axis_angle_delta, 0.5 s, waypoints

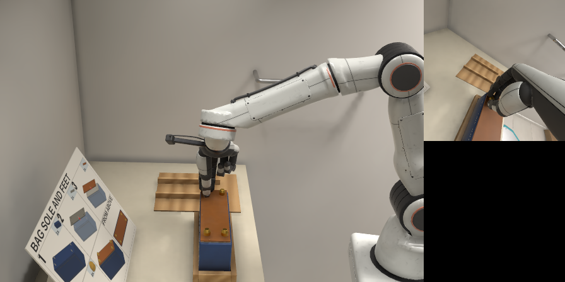R 599 -85 140, 2 0 -100, 10 -100 0, 7, tips 20 53 176, 34 80 178, 9 82 178, -14 58 90, -31 56 81. Base. Camera 431 1059 862, 12 -89 -45, -99 -16 4

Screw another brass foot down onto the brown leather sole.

position: 0.3 0.0 -0.3; rotation: 0.01 0.01 -1.00 48.0; gripper: 0.0; thumb: 0.2 0.5 -0.2; index: 0.0 -0.2 0.0; middle: 0.0 -0.3 -0.1; ring: 0.0 0.0 0.0; little: 0.0 0.0 0.0
base: 0.0 0.0 0.0
